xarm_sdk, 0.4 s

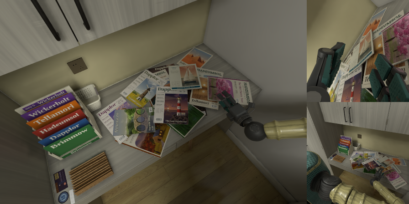R 642 -456 159, 97 -14 -20, -24 -30 -92, 56. Base. Camera 340 66 909, 52 -20 -83, -46 -89 -7
arm.set_servo_cartesian([641.6, -456.2, 159.2, -102.4, -18.9, -94.1])
arm.set_gripper_position(425)
base.move(0.0, 0.0, 0.0)

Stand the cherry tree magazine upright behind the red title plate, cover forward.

arm.set_servo_cartesian([598.2, -554.3, 112.9, -101.5, -9.1, -105.9])
